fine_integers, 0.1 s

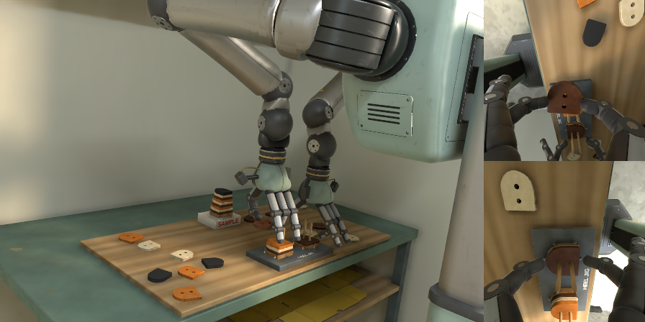R 346 -133 59, 0 -1 -100, -100 -7 0, 53, tips 0 -36 133, 23 96 135, 0 34 135, -23 96 135. L 334 63 117, -1 -2 -100, 98 -20 -1, 43, tips 0 31 130, 23 -83 143, 0 -29 131, -23 -83 143. Base. Camera -311 822 444, 69 -70 -18, -70 -71 10
34584,-13262,5865,22948,-21412,71,5286,0,-3644,13315,2303,9603,13467,0,3412,13493,-2303,9603,13467,33397,6288,11687,24261,19841,-279,4258,0,3143,12964,2303,-8336,14251,0,-2885,13074,-2303,-8306,14263,0,0,0

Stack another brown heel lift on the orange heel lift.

34070,-17536,5900,25222,-18675,62,5371,0,-3597,13255,2303,10126,12990,0,3497,13494,-2303,10127,12989,33663,4394,11717,27431,15064,-275,2777,0,1939,12455,2303,-7836,14451,0,-994,12274,-2303,-7806,14463,1,0,3
